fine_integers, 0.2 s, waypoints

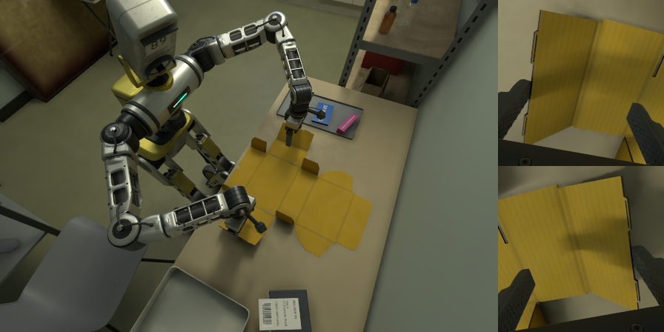R 467 -212 70, 0 4 -100, -1 -100 -4, 98. L 466 205 71, 1 -5 -100, 1 -100 5, 98. Base. Camera 654 -424 908, -28 42 -86, 87 49 -5
46682,-21155,6962,-31045,85,69,9825,46622,20536,7069,30948,87,79,9777,0,0,0

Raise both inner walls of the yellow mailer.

46634,-23705,3661,-30820,20,70,9729,46632,23150,3791,30720,67,49,9679,-1,1,0
